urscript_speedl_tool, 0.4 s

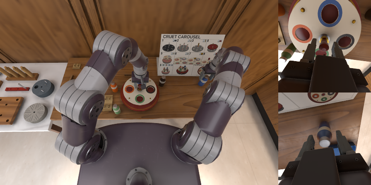R 466 754 514, 0 100 0, 100 0 0, 62. L 5 704 420, 0 100 -1, 100 0 -1, 45. Base. Head 0 62. Camera 840, 0 88 47, 100 0 0

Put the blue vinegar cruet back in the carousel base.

speedl(in_tool([-0.001, 0.000, 0.045, 0.00, 0.00, 0.00]), a=5) # right
rq_move(87) # right
speedl(in_tool([-0.002, 0.001, 0.000, 0.00, 0.00, 0.00]), a=5) # left
rq_move(133) # left
set_base([0.000, 0.000, 0.000])
set_head([0.00, 0.00])
